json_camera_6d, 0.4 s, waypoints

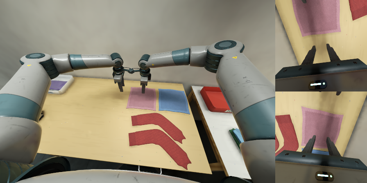R 47 -19 750, 0 60 80, 9 -80 60, 49. L -127 -32 762, 1 61 79, -9 79 -60, 49. Base. Head 5 48. Camera 1474, 0 -67 -75
{"right": {"position": [0.047, -0.019, 0.750], "rotation": [-0.996, -0.070, 0.058, 0.090, -0.797, 0.597], "gripper": 0.049}, "left": {"position": [-0.127, -0.032, 0.762], "rotation": [0.996, 0.071, -0.062, -0.094, 0.791, -0.604], "gripper": 0.049}, "base": [0.000, 0.000, 0.000], "head": [0.089, 0.838]}

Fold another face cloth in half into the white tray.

{"right": {"position": [0.135, -0.007, 0.764], "rotation": [-0.996, -0.071, 0.057, 0.091, -0.747, 0.659], "gripper": 0.049}, "left": {"position": [-0.041, -0.019, 0.774], "rotation": [0.996, 0.063, -0.061, -0.087, 0.744, -0.663], "gripper": 0.049}, "base": [0.000, 0.000, 0.000], "head": [0.088, 0.838]}
